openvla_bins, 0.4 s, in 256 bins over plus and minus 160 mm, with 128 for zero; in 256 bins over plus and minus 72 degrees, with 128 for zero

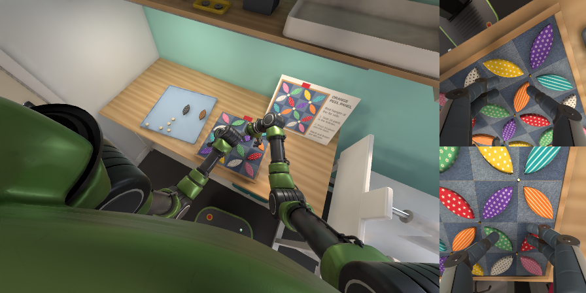R 173 -26 917, 0 46 89, 94 31 -16, 44, tips 0 -31 145, 12 30 146, -12 30 146. L 9 7 898, 0 47 88, -50 -77 40, 44, tips 0 31 145, 12 -30 146, -12 -30 146. Base. Camera 882, 0 -46 -89

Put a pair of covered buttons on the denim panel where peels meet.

96 134 124 128 147 163 89 128 128 128 128 128 128 128 128 128 92 101 142 128 123 118 91 128 128 128 128 128 128 128 128 128 128 128 128
